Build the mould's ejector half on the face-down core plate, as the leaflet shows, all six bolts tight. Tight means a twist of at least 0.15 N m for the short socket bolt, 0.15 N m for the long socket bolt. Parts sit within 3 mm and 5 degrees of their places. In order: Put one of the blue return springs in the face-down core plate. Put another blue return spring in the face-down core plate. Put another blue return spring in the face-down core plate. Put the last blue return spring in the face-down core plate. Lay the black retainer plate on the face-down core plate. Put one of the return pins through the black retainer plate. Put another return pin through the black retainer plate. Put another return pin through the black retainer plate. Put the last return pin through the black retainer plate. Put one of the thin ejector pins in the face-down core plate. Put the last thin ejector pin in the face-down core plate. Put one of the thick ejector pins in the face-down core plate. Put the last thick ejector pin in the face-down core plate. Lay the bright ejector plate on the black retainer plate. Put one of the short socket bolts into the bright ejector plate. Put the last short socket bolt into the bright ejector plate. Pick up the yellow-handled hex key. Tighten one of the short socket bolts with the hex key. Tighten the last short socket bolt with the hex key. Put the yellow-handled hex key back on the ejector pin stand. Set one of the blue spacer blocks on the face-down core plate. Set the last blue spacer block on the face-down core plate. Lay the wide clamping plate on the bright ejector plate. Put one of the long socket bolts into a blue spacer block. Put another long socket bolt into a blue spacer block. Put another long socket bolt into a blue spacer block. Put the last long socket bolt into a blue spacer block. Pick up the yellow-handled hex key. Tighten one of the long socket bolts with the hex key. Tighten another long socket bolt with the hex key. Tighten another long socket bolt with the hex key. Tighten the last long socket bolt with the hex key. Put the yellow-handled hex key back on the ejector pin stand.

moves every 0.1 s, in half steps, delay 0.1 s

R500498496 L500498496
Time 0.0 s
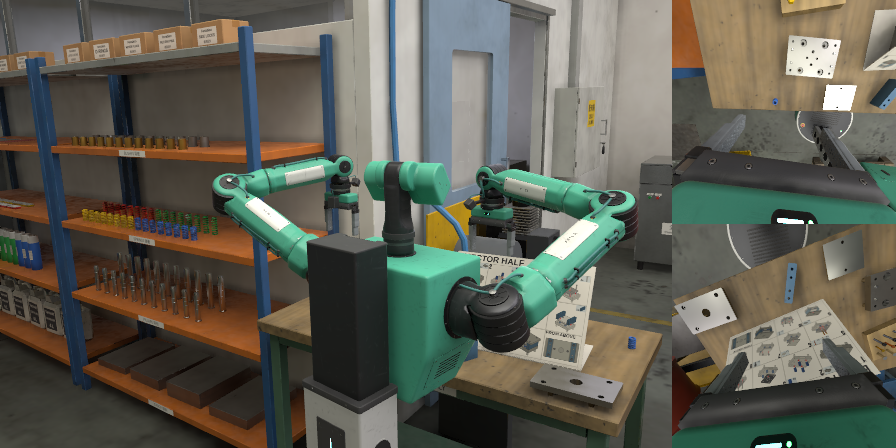C513 R609619652500600500431500572110e657578574 L501614708499600500569500428110e419571666

R500496496 L500496496
R500490498e498492502 L500490496e502492504
R500482498e500484502 L500480498e502482504
R500474496e500476502 L500472498e502472504
R500466496e500468502 L500466496e502466504
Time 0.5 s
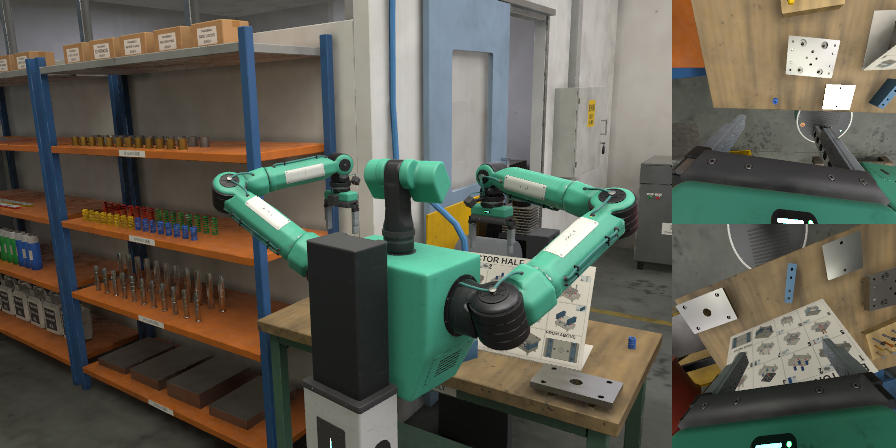C513 R609617652500600500431500572110e657576574 L501612708499600500569500428110e419569666

R500458496e500462502 L500458496e502460504
R500452496e498458502 L500452496e502456502
R500444496e496454502 L500444496e504452502
R500446496e498456502 L500446496e504454502
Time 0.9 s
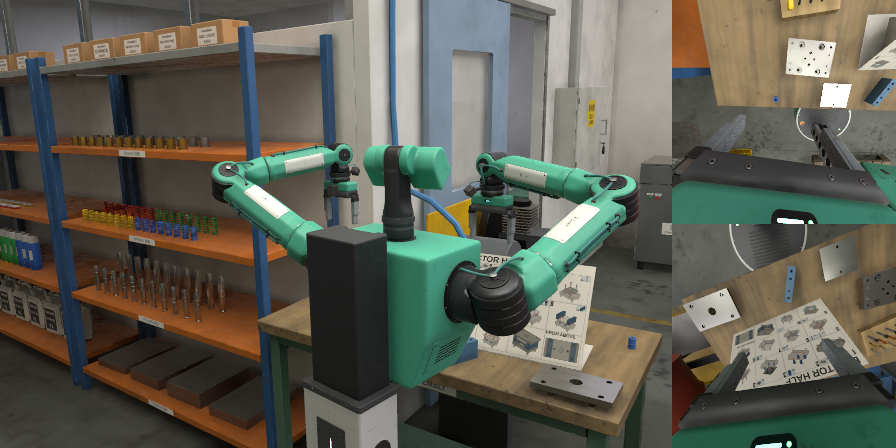C513 R609609652500600500431500572110e657568574 L501603708499600500569500428110e419561666

R500454496e498460502 L500454496e502458504
R500460498e500462502 L500458498e502460504
R500462498e500462502 L500460498e502460504
R500460496e500462502 L502460496e502460504
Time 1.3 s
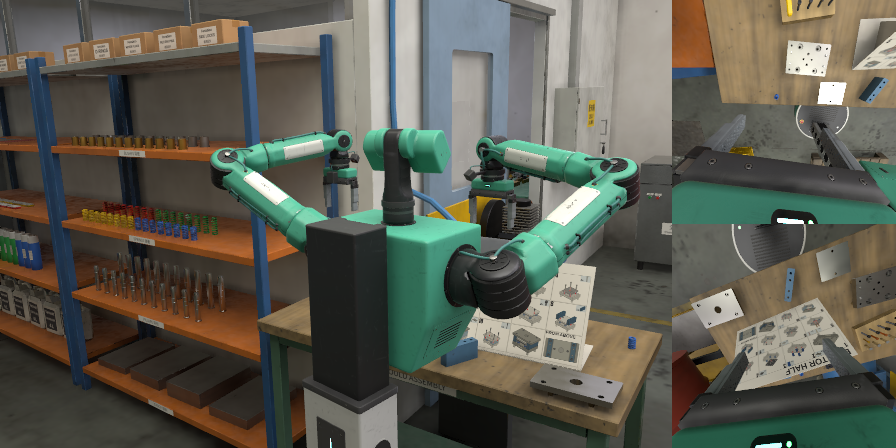C513 R609598652500600500431500572110e657558574 L501593708499600500569500428110e419551666

R502460496e500462502 L502460496e502460504
R502458496e500462502 L500456496e502458502
R500458496e500462502 L500458496e502460502
R500460496e498462502 L500460496e502462504
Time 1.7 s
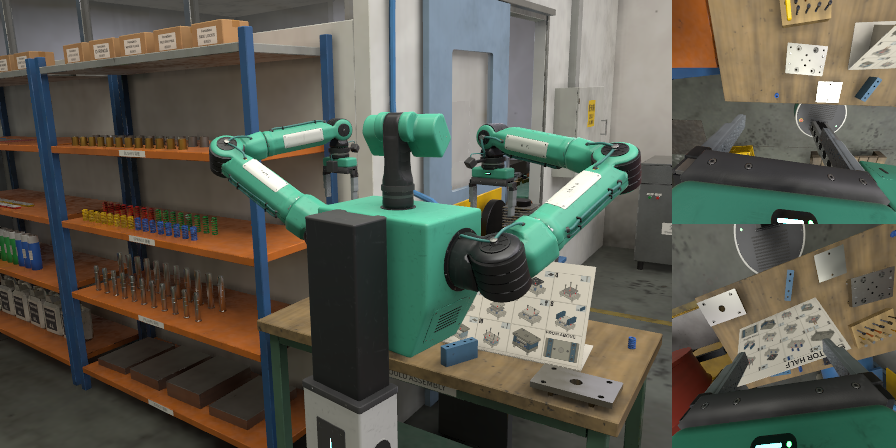C513 R609590652500600500431500572110e657549573 L501584708499600500569500428110e419542666

R500460496e498464502 L500460496e502462504
R500460498e500464504 L500458496e502460504
R500458496e500462504 L500456496e502458504
R500454496e498458502 L500454496e502456504
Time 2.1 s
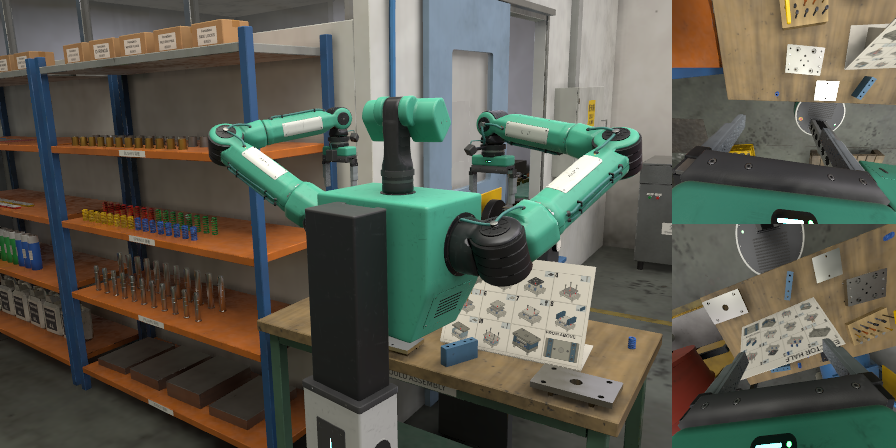C513 R609580652500600500431500572110e657538574 L501574708499600500569500428110e419532666

R500456496e498458502 L500456496e502458504
R500458496e498460502 L500458496e502460504
R500460496e500462502 L500460496e502460504
R500458496e500462502 L500458496e502458504
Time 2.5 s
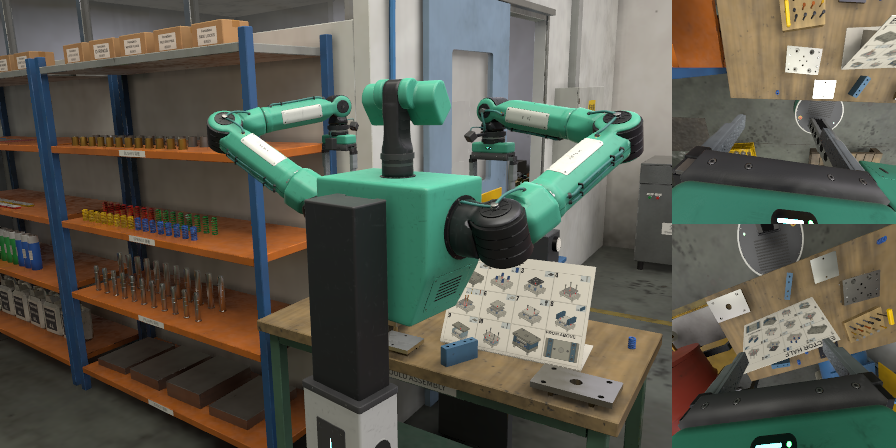C513 R609571652500600500431500572110e657529573 L501565708499600500569500428110e419523666

R500460496e500462502 L500458496e502458504
R500456496e498460502 L500456496e502456504
R500456496e498460502 L500456496e502458504
R500456496e498460502 L500456496e502458504
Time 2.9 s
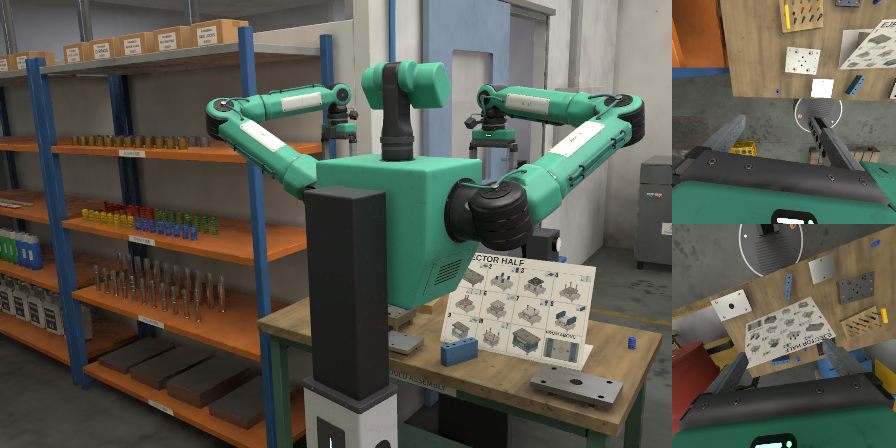C513 R609563652500600500431500572110e657522573 L501558708499600500569500428110e419516666

R500456496e498460502 L500456496e502458504
R502458496e500462502 L500458496e502458504
R502460496e500462502 L500458496e502458504
R500464496e500464502 L502462496e502462504
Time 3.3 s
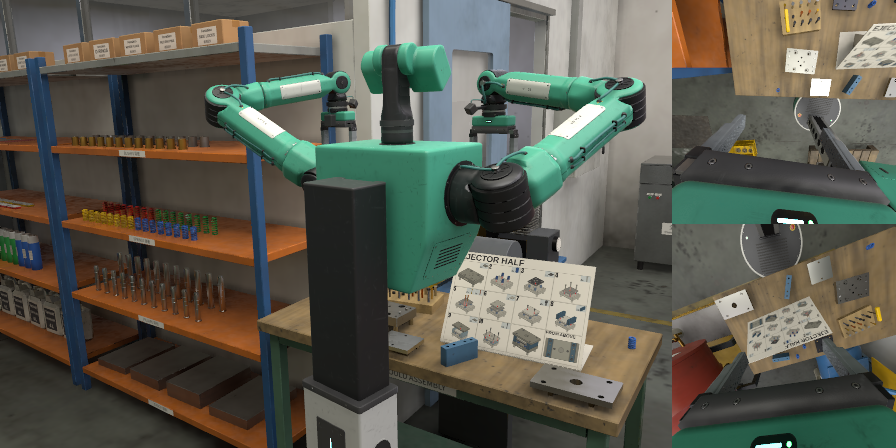C513 R609554652500600500431500572110e657513573 L501548708499600500569500428110e419507666

R500468496e500466504 L502468496e501464506
R500476496e500474504 L500476496e501472506
R500486496e500486502 L498484496e500484504
L500494496
